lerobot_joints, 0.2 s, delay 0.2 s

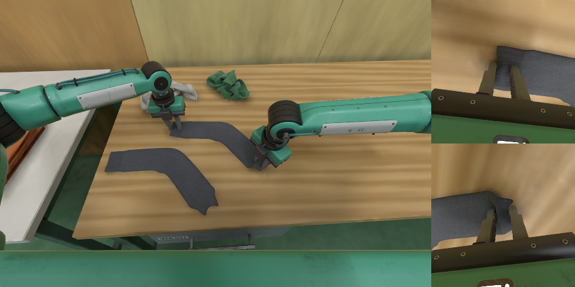R joints 90 44 -105 126 -104 74 -41, 458 -147 814, 9 5 -99, -81 -58 -10, 22. L joints 80 37 -89 95 84 -81 60, 612 151 814, 0 -9 -100, 4 -100 9, 23. Torso joints 550. Base. Head 0 52. Camera 129 0 1334, 61 0 -79, 0 -100 0
{"right_j1.pos": 89.7, "right_j2.pos": 44.0, "right_j3.pos": -104.9, "right_j4.pos": 125.7, "right_j5.pos": -104.1, "right_j6.pos": 74.3, "right_j7.pos": -41.5, "right_grip.pos": 20, "left_j1.pos": 80.2, "left_j2.pos": 36.6, "left_j3.pos": -89.1, "left_j4.pos": 94.6, "left_j5.pos": 84.4, "left_j6.pos": -81.2, "left_j7.pos": 60.3, "left_grip.pos": 21, "t1.pos": 549.8, "forward.pos": 0.0, "left.pos": 0.0, "turn_left.pos": 0.0, "pan.pos": -0.1, "tilt.pos": 52.0}

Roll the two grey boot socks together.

{"right_j1.pos": 89.3, "right_j2.pos": 44.1, "right_j3.pos": -104.8, "right_j4.pos": 125.7, "right_j5.pos": -105.7, "right_j6.pos": 73.1, "right_j7.pos": -41.1, "right_grip.pos": 7, "left_j1.pos": 79.4, "left_j2.pos": 36.7, "left_j3.pos": -88.3, "left_j4.pos": 94.4, "left_j5.pos": 85.1, "left_j6.pos": -79.6, "left_j7.pos": 59.8, "left_grip.pos": 15, "t1.pos": 549.4, "forward.pos": 0.1, "left.pos": 0.2, "turn_left.pos": 0.0, "pan.pos": -0.2, "tilt.pos": 52.0}
